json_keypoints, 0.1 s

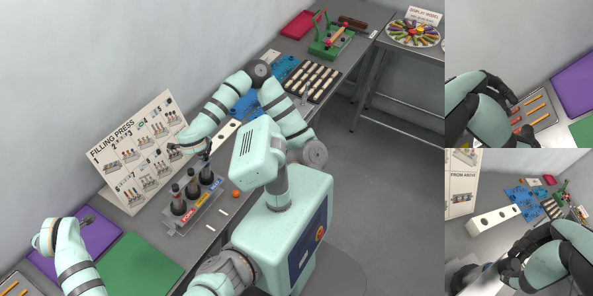R 408 -104 228, -3 -2 -100, 26 -96 1, 17, tips 13 24 104, 20 53 105, 5 54 105. L 452 439 334, 0 0 -100, -97 -26 0, 21, tips 14 -16 90, 14 -62 92, 5 -37 63. Base. Camera -123 524 1181, 39 -54 -75, -81 -59 0
{"right": {"points": [411.5, -101.9, 347.9, 403.6, -86.4, 227.8, 413.2, -121.8, 228.2], "thumb": [12.8, 23.8, 104.1], "index": [19.6, 52.8, 105.0], "middle": [5.4, 53.5, 105.1]}, "left": {"points": [452.0, 439.6, 454.1, 432.5, 434.2, 334.0, 471.9, 444.8, 334.1], "thumb": [13.9, -16.1, 90.3], "index": [13.8, -62.3, 91.8], "middle": [4.8, -36.8, 62.6]}, "base": [0.0, 0.0, 0.000]}

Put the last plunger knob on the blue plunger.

{"right": {"points": [411.2, -102.0, 348.6, 405.4, -93.4, 228.5, 410.5, -115.0, 228.8], "thumb": [12.8, 27.8, 103.1], "index": [19.6, 50.8, 104.0], "middle": [5.4, 51.5, 104.1]}, "left": {"points": [451.9, 439.6, 454.1, 432.6, 434.3, 334.0, 471.8, 444.9, 334.2], "thumb": [13.8, -16.3, 91.1], "middle": [4.9, -36.8, 62.7]}, "base": [0.1, 0.1, 0.000]}
